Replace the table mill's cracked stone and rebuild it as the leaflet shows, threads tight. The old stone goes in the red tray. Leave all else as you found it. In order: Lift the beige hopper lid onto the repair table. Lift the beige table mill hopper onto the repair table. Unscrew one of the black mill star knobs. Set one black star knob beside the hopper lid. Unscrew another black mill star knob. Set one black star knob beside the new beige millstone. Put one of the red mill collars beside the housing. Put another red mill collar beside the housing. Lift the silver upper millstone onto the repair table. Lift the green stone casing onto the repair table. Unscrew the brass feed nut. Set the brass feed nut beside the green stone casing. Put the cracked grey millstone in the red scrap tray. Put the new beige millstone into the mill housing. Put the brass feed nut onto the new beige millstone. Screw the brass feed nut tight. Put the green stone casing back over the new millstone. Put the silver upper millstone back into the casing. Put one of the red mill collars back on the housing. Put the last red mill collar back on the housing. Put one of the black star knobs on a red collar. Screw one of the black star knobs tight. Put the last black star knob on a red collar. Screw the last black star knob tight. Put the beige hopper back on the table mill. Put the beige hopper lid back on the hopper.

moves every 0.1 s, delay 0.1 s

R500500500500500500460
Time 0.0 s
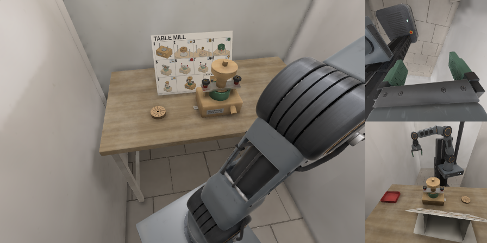C549 R612587335499600500586501551094e540536292

R491500502500500500460
R478499504500500500460
R462497507500500500460
R448497510500500500461
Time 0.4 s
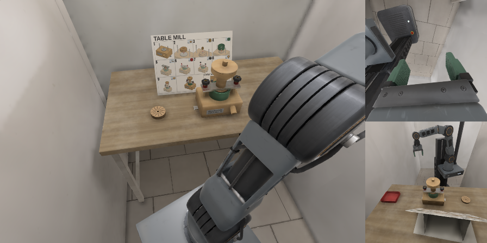C549 R603587337500600500586500551073e533535289

R440498511
R438498512
R439497512
R439497512
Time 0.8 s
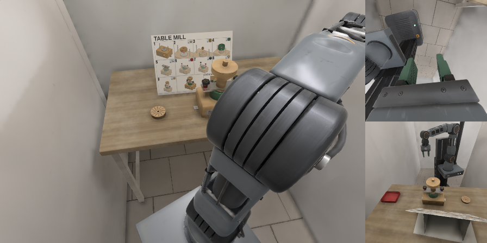C549 R576586342500600500586500551043e519533279

R438498511
R438498511
R438497512
R438497512
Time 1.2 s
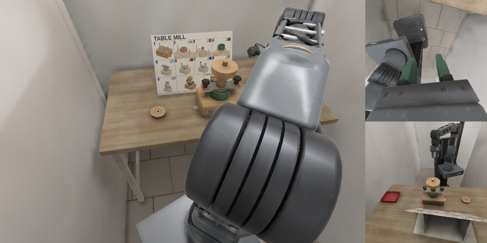C549 R549585346501600500586500551043e516534269

R438498512
R438497512
R438497512
R438498512501500501500
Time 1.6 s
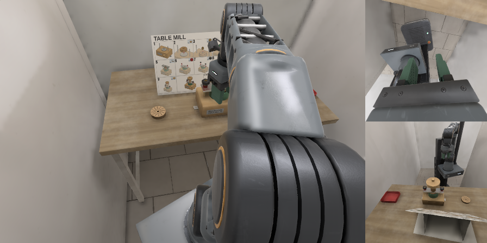C549 R522584351501600499586500551043e521535266

R438498513
R437498513
R441499512
R447500510
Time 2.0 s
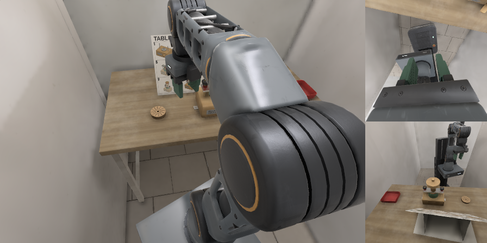C549 R496583356501600500586499551043e523534275

R460504507
R475510505
R488509503
hold
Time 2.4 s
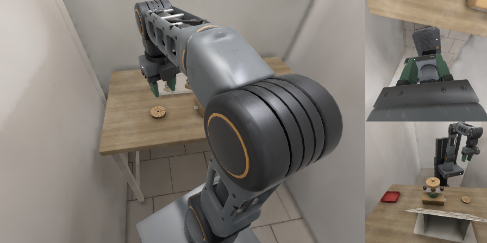C549 R484586358501600500586499551043e521533281

hold
hold
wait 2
B500500496
B500500490
